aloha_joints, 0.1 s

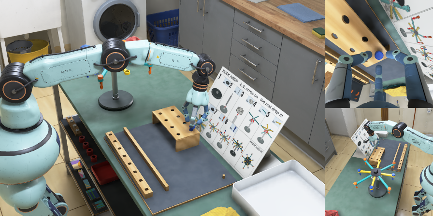R joints 19 67 36 -6 82 51, 611 -245 116, -19 -7 -98, 36 -93 -1, 38, tips 0 -27 147, 24 13 147, -24 14 146. Torso joints 315. Base. Camera -159 -1459 1158, 38 73 -56, 89 -46 0
[0.331, 1.164, 0.631, -0.099, 1.434, 0.895, 0.27, 0.000, -0.027, 0.147, 0.024, 0.013, 0.147, -0.024, 0.014, 0.146, 0.315, 0.000, 0.000, 0.000]

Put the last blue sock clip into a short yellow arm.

[0.332, 1.166, 0.659, -0.100, 1.403, 0.897, 0.27, 0.000, -0.026, 0.147, 0.024, 0.014, 0.146, -0.024, 0.014, 0.146, 0.315, 0.000, 0.000, 0.000]
